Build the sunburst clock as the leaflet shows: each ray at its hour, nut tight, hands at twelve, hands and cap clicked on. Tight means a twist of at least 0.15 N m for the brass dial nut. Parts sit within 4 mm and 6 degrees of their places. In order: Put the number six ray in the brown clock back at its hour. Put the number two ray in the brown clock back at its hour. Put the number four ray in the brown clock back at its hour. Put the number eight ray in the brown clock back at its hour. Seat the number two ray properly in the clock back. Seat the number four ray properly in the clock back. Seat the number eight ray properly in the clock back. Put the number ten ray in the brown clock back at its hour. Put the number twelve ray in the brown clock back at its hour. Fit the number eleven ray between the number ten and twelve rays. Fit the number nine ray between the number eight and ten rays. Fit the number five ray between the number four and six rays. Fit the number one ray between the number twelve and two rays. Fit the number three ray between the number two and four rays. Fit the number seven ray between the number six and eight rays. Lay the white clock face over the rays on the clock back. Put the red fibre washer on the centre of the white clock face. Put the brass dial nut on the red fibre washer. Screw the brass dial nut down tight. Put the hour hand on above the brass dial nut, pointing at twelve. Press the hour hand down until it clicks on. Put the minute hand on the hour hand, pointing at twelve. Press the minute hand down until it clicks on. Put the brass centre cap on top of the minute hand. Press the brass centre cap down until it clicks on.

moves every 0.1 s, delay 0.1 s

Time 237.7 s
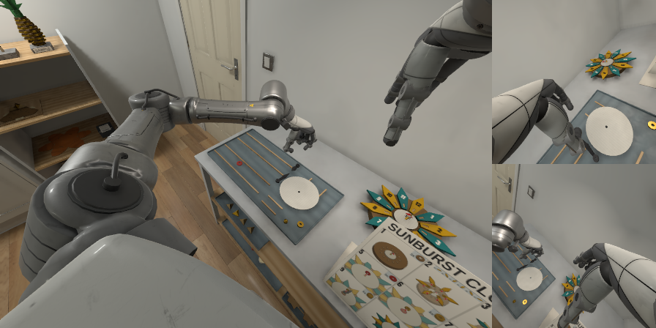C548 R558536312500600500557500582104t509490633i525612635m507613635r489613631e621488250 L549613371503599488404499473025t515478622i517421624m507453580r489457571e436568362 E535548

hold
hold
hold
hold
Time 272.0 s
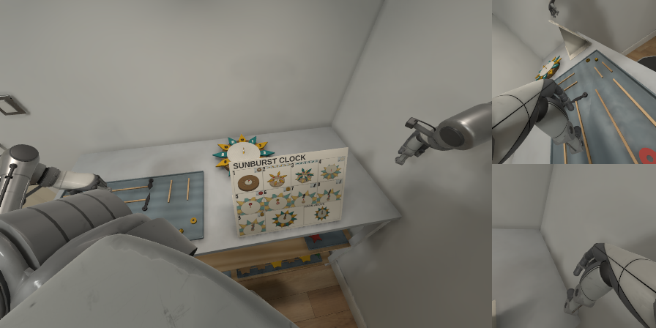C547 R630606358489599509565500576017t516528622i518574624m507547580r489544572e640538250 L362645337501600504405502470021t515475622i517423624m506453580r489457571e375602254 E535548

L475484463498493500500e494481473
L481486470498495500500e496484479
L486488477499496501500e497488485
L491491485499497501500
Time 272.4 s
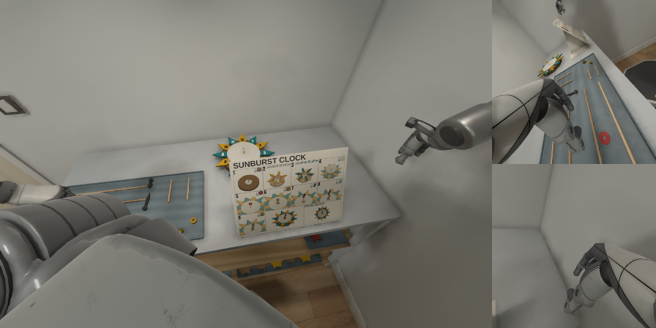C547 R630606358489599509565500576017t516528622i518574624m507547580r489544572e640538251 L351638320501600501408501460021t515475622i517423624m506453580r489457571e373594242 E535548

L496495492
hold
hold
hold
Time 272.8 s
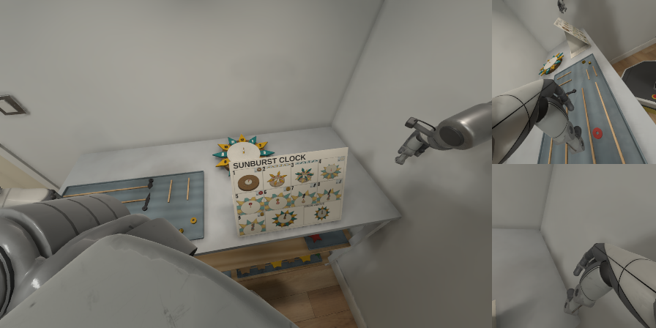C547 R630606358489599509565500576017t516528622i518574624m507547580r489544572e640538251 L348636316500600500410500457021t515475622i517423624m506453580r489457571e373592239 E535548

L500499498
hold
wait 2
L500508499
L500519499
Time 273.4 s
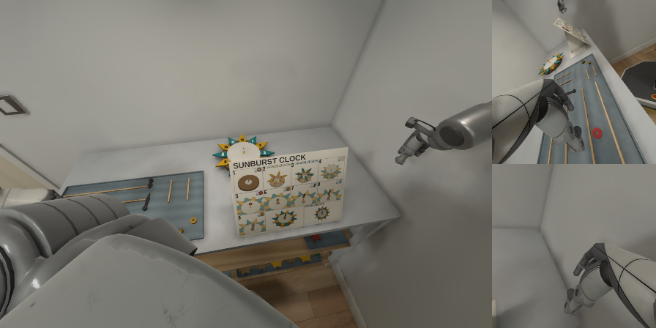C547 R630606358489599509565500576017t516528622i518574624m507547580r489544572e640538251 L348637316500600500409500458021t515475622i517423624m506453580r489457571e373592239 E535548

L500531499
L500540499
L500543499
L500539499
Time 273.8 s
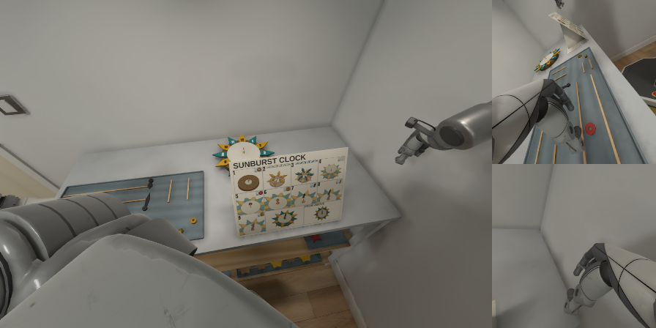C547 R630606358489599509565500576017t516528622i518574624m507547580r489544572e640538251 L348652316501600500409500458021t515475622i517423624m506453580r489457571e375597241 E535548

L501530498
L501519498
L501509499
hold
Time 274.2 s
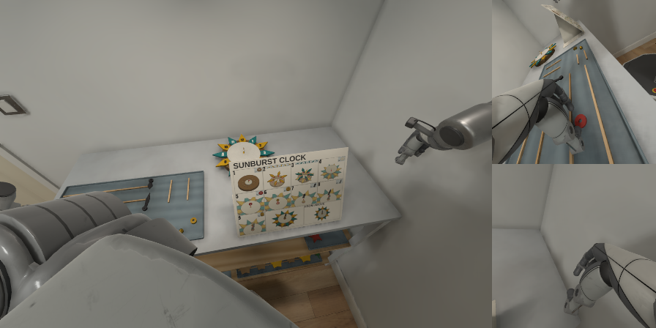C547 R630606358489599509565500576017t516528622i518574624m507547580r489544572e640538251 L348664316500600500409500458021t515475622i517423624m506453580r489457571e378602244 E535548

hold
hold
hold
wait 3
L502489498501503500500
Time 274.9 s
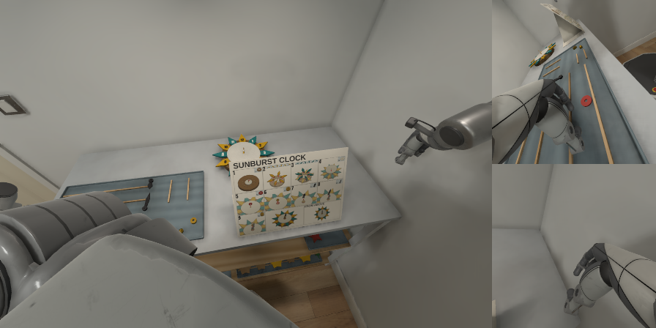C547 R630606358489599509565500576017t516528622i518574624m507547580r489544572e640538251 L348664316500600500409500458021t515475622i517423624m506453580r489457571e378603244 E535548

L506479497501508500500
L514468494500514500500
L522467492500518499500
L524494490500515499500
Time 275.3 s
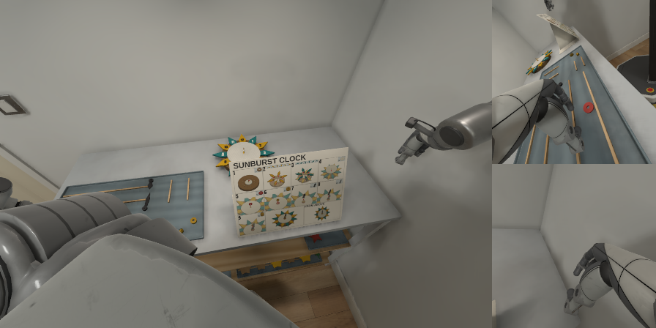C547 R630606358489599509565500576017t516528622i518574624m507547580r489544572e640538250 L351656315499600500405500468021t515475622i517423624m506453580r489457571e376599241 E535548

L522525491500508499500
L514532494
L506522498
L502511499
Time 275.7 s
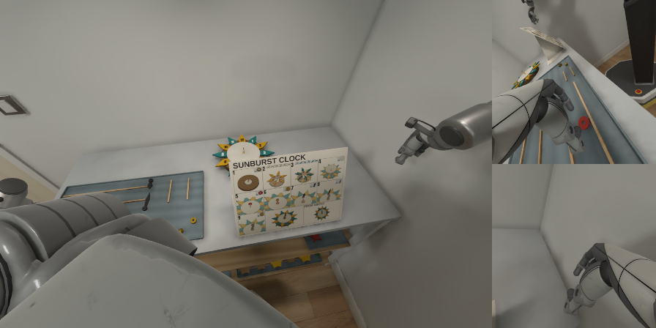C547 R630606358489599509565500576017t516528622i518574624m507547580r489544572e640538251 L359661312500600501402500482021t515475622i517423624m506453580r489457571e378601239 E535548

hold
hold
hold
L500506498
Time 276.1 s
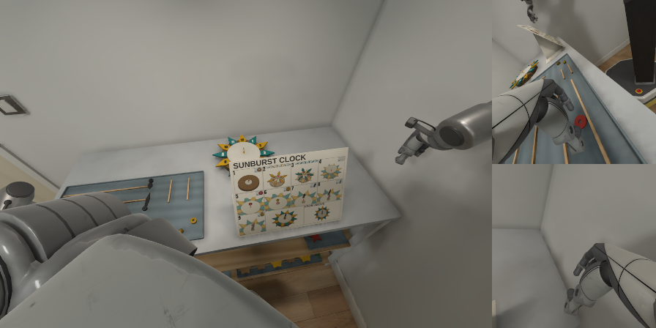C547 R630606358489599509565500576017t516528622i518574624m507547580r489544572e640538251 L360664312501600501402501482021t515475622i517423624m506453580r489457571e379603239 E535548

L500513498500501500500
L500514499
L500510499500500501500
hold
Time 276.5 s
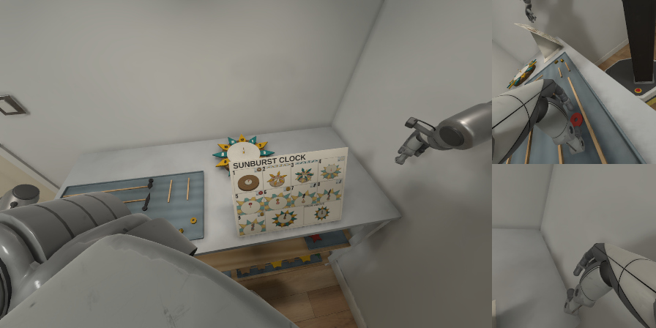C547 R630606358489599509565500576017t516528622i518574624m507547580r489544572e640538251 L360668312501600500401501483021t515475622i517423624m506453580r489457571e380604241 E535548

hold
L500502498
hold
Lt500498500i500501501
Lt501495500i500504501
hold
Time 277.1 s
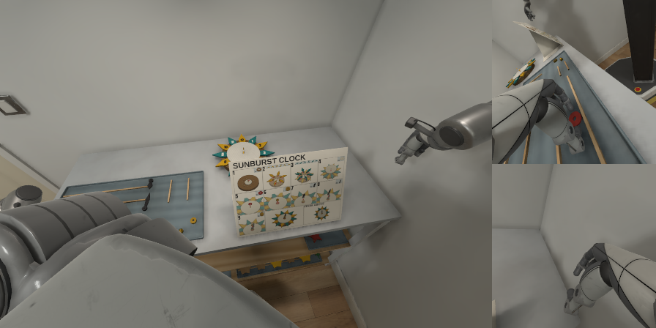C547 R630606358489599509565500576017t516528622i518574624m507547580r489544572e640538251 L360669312500600500401500483021t515475622i517424623m506453580r489457571e380604241 E535548

Lt501495500
Lt501496500i501504500
Lt501496500i501504500
Lt501496500i501504500
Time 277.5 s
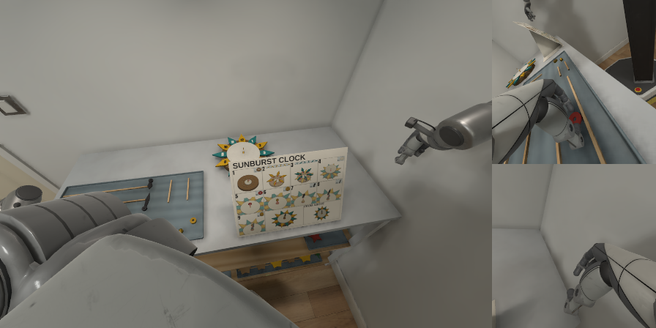C547 R630606358489599509565500576017t516528622i518574624m507547580r489544572e640538251 L360669312500600500401500483013t516469622i517426623m506453580r489457571e380604241 E535548

Lt501496500i500504501
Lt500499500i500501500
Lt500496499i500504499m500500497r500500498
L500501499r500500497
L500498499t500495499i500505499m500500496r500500497
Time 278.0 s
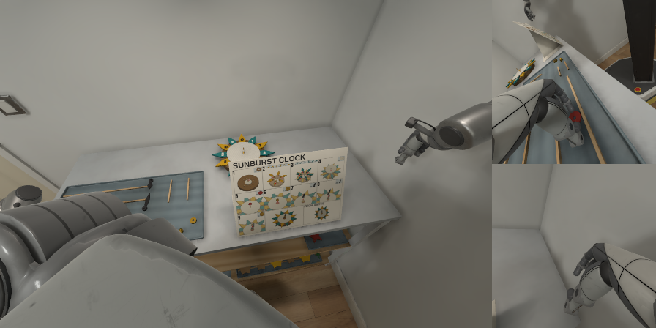C547 R630606358489599509565500576017t516528622i518574624m507547580r489544572e640538251 L360669312500600500401500483010t517467622i518428623m506453579r489457571e380604241 E535548

L500495499t500495499m500500497r500500497
L500492499m500500497r500500497
L500490499t500494498i501506498m500500497r500500497
L500489499t500496499i501504499m500500497r500499497
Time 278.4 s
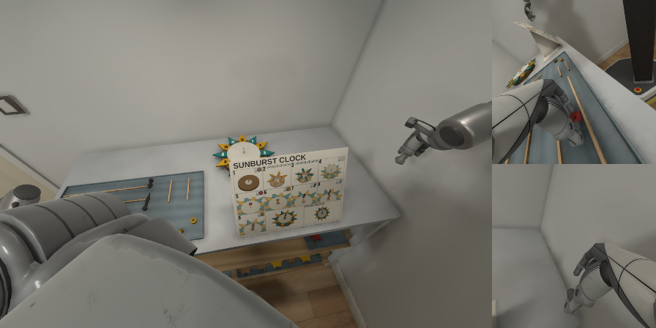C547 R630606358489599509565500576017t516528622i518574624m507547580r489544572e640538251 L360668312500600500401500483009t517466622i518429623m506453575r489457567e380604240 E535548

L500489498t500497499i500503499m500499498
L500493498t500497499r500499500
Lt500497499m500500501
Lt500497499
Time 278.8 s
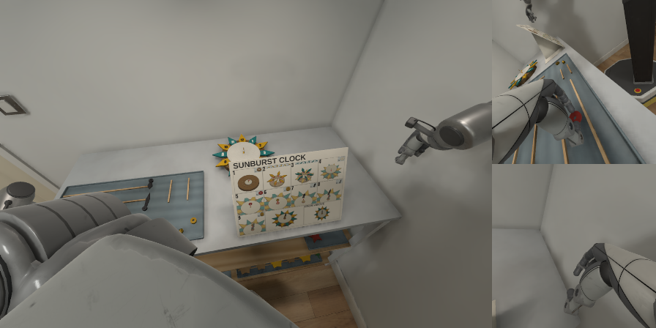C547 R630606358489599509565500576017t516528622i518574624m507547580r489544572e640538251 L360664312500600500401500483010t517466622i518429623m506452572r489456564e379602239 E535548

hold
L501497499
L501489499
L504481502
L517475511e499499502
